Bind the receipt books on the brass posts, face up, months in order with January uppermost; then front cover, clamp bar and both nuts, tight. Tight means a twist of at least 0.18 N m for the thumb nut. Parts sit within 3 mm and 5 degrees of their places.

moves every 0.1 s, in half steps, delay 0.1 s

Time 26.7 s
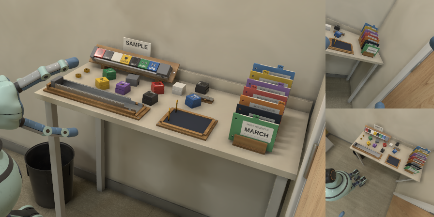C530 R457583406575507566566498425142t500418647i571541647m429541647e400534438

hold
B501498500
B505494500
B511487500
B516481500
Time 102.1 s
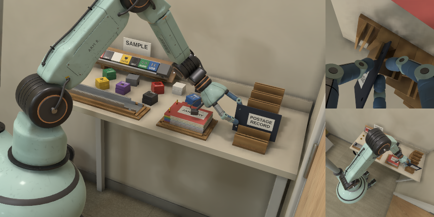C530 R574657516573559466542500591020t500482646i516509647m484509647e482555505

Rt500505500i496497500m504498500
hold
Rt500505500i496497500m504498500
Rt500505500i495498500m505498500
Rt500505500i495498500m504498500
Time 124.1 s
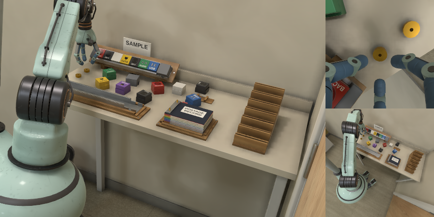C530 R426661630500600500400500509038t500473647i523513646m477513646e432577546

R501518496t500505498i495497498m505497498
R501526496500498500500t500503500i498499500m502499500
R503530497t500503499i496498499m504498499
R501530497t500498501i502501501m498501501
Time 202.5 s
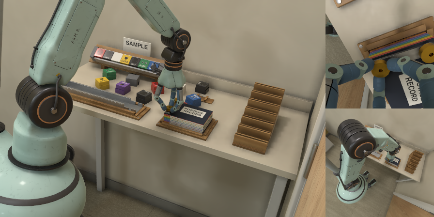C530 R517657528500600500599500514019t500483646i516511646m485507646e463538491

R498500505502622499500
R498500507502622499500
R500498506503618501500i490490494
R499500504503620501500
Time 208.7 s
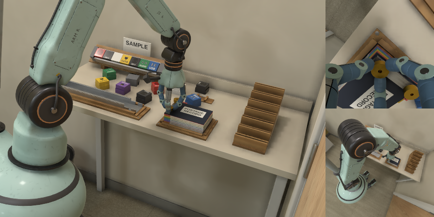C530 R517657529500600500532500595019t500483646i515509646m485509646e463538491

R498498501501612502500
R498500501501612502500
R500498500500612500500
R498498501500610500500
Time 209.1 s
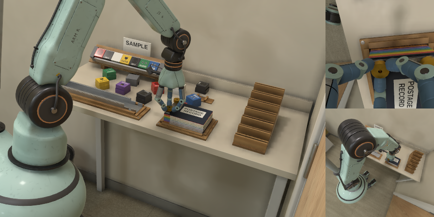C530 R517657529500600500592501540019t500483646i515509646m485509646e463538491

R498500501502612499500
R500500500502612499500t500514493i480491489
R500498500500612500500
R500498500500604500500
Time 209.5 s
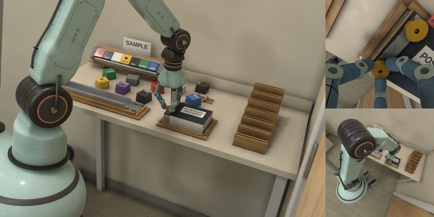C530 R517657529500600500591500459019t500483646i515508646m486510646e463538491

R500500500500578500500t500509496i484497493m512489493
R500498500500550500500
R498498501500538500500t500510495i482497492m513488492
R498500501500532500500t500512494i480496490m515487490
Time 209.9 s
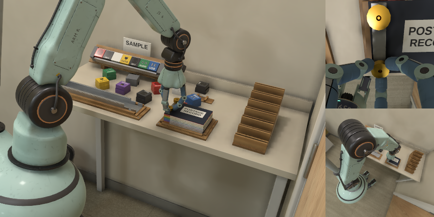C530 R517657529500600500553500415019t500483646i516508646m486511646e463538491

R500500500500532500500t500513494i478495489m517485489
R500498500500534500500t500514493i477495488m517484488
R500498500500534500500i477496488
R500500500500532500500
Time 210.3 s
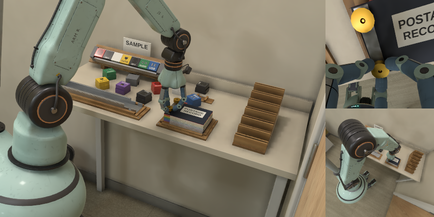C530 R517657529500600500530500405019t500483646i516508646m486511646e463538491

R498498501502534499500
R498498501502532499500
R500500500500520500500i477497488
hold
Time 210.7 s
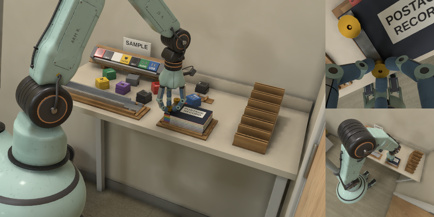C530 R517657529500600501506500400019t500484646i516508646m486511646e463538491

R498498501i476498488m516483488
hold
R498498501500502500500
R498498501500512500500
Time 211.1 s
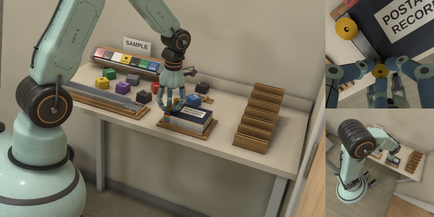C530 R517657529500600500504500400019t500484646i516508646m486511646e463538491

R498498501500524500500i476499488m515483488
R498498501500528500500
R498498501500528500500
R498498501500530500500i476499488m516482488
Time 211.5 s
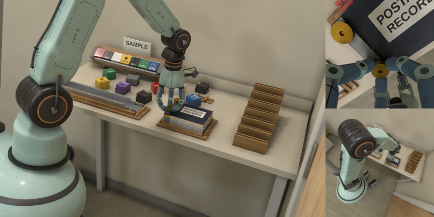C530 R517657529500600500490500400019t500484645i515508646m486511646e463538491

R498498501500530500500
R498498501500530500500
R498498501500528500500
R498498501500518500500
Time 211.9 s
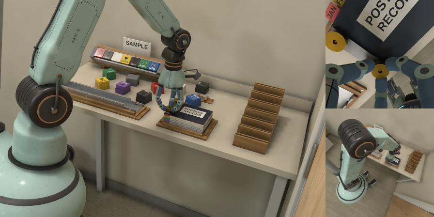C530 R517657529500600500470500405019t500484645i515508646m486511646e463538491

hold
Ri475500488m515481488
hold
hold
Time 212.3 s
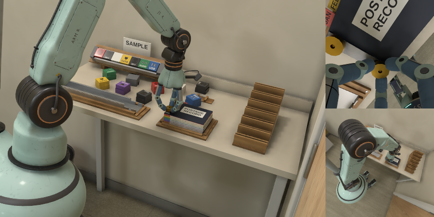C530 R517657529500600500463500407019t500484645i515508646m486511646e463538491

R498498501500512500500
R498498501502524499500
R498498501502530499500
R498498501500530500500
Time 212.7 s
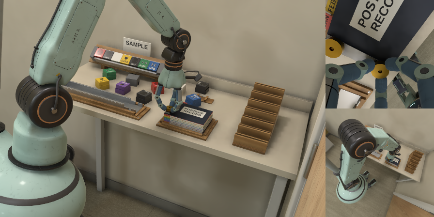C530 R517657529500600500456500410019t500484645i515508646m486511646e463538491

R498498501501530502500
R498498501501530502500m514480488
R498500501500530500500
R499500503499526498500i481494490m514479488
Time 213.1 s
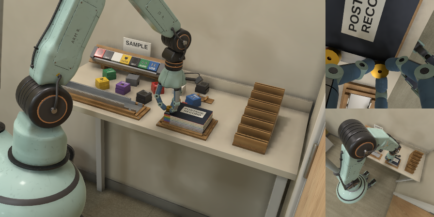C530 R517657529500600500437500422018t500483646i512512645m486511646e464538491

R500498500500518500500i485490491m513480488
hold
Rt500516492i485490491
hold
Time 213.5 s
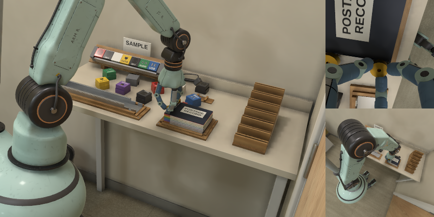C530 R517657529500600500428500430018t500482646i510514645m487510646e463538491

Rt500512495i489492494m512488492
Rt500504498i496497498m503495498
Rt500499500i501501500m499500500
Rt500497500i502502500m497501500
Rt500497500i502502500m496501500
hold
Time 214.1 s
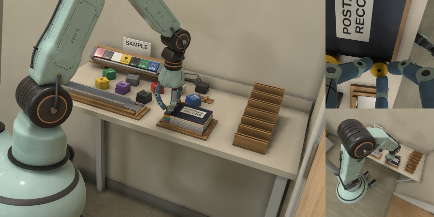C530 R517657529500600500428500431023t500480646i512515646m486512646e463538491

hold
Ri503499500m498500500
R500500500500492500500t500496500i508500500m494501500
R500500500500454500500i508499501
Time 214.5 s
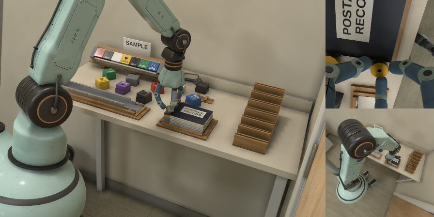C530 R517657529500600500428500431027t500478646i514515646m483513646e463538491

R498500501500412500500t500496500i506499501
R498500501500392500500i504499501m497501501
R500500500500388500500t500501500i501498500m499500500
R500500500500388500500t500505499i495496498m505496498
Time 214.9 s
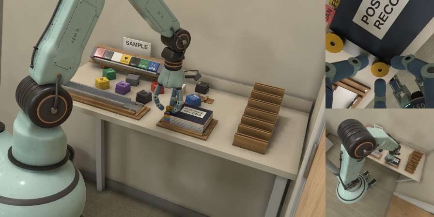C530 R517657529500600500474500403037t500473646i522514646m478514646e463538491

R500500500500396500500t500504500i496497500m504497500
R498500501500434500500t500504501
R500500500500476500500t500503501i498499501m502499501
Rt500505500i496498500m503498500
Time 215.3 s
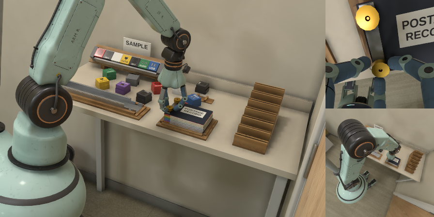C530 R517657529500600500542500409028t500478646i519511646m481511646e463538491

Rt500506500m504498500
Rt500505500i499500500m504498500
Rt500500499m504498501
Rt500505498i494496498m504497498
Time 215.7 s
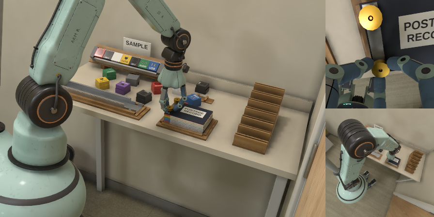C530 R517657529500600500543500410022t500482648i518511647m484509647e463538491

Rt500511495i486491493m511493493
Rt500514494i483490491m514492491
R500500500500502500500
R500500500500512500500
R500500500500522500500
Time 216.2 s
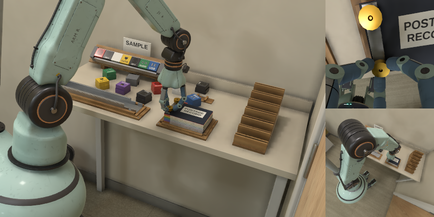C530 R517657529500600500542500409019t500483647i517509647m485508646e463538491

R500500500500526500500
R500500500500528500500
R500500500500528500500t500513494i482493491m513490492
R500500500500528500500t500515492i479493489m514488490
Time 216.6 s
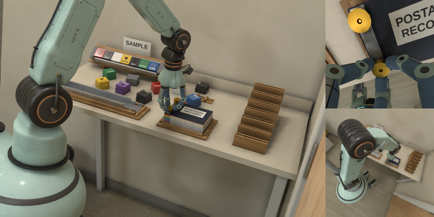C530 R517657529500600500523500403019t500483647i518507646m487510646e463538491

R500500500500528500500t500516492i477493488m516486489
R500500500500526500500t500517492i475493487m517484488
R499500498500516500500t500516492m516483488
Ri474495487m515482488
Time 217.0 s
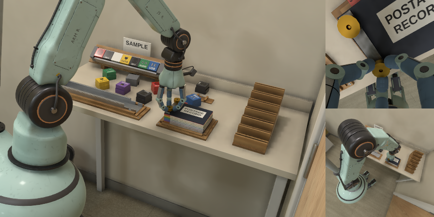C530 R517657529500600501505501400019t500484646i518505646m488512646e463538491

Ri474497487m515481488
hold
Rt500512494i481494491m513488492
Rt500504498i493499497m504495497
Rt500499500i501501500m499500500
Rt500497500i502502500m497501500
Rt500496500i503503500m495502500
Rt500488500i508509500m488504500
Rt500490500i507510500m490502501
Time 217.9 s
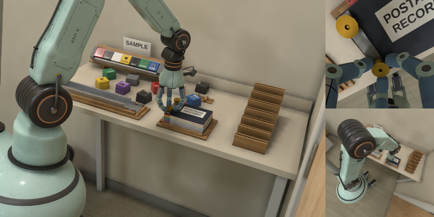C530 R517657529500600500504500400025t500480647i521506646m485513646e463538491

Rt500494500i503506500
hold
hold
R500496500t500499500i500501500m498500500
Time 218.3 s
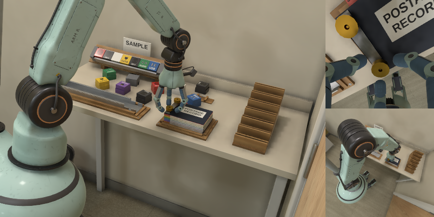C530 R517657529500600500504500400043t500471647i526514646m476515647e463538491

R500482500
R500466500t500499500
R499444498
R497426492
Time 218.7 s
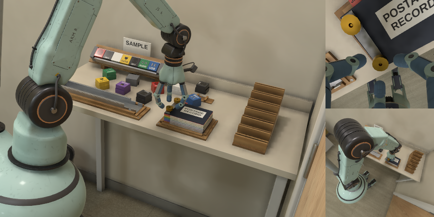C530 R517652529500600501504501400044t500470647i526515646m474515647e461536490

R494416483
R490416478
R488432477498502501500
R491452482
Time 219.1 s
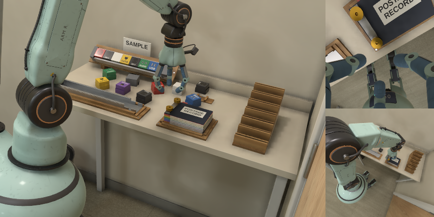C530 R515634525500600501503501400045t500470647i526515646m474515647e452532483

R497474491
hold
R500500500
hold
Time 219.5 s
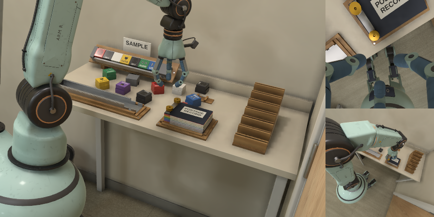C530 R514629523500600500503500400045t500470647i526515646m474515647e449530480

hold
hold
hold
hold
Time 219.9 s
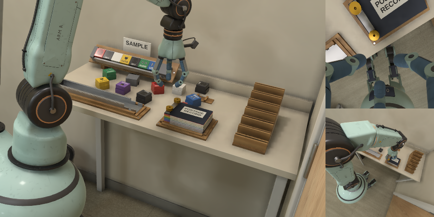C530 R514629523500600500503500400045t500470647i526515646m474515647e449530480

hold
hold
hold
hold
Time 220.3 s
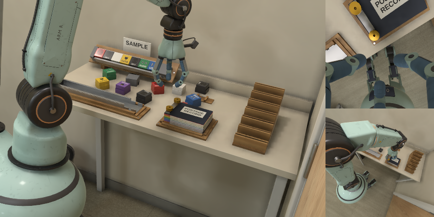C530 R514629523500600500503500400045t500470647i526515646m474515647e449530480

done
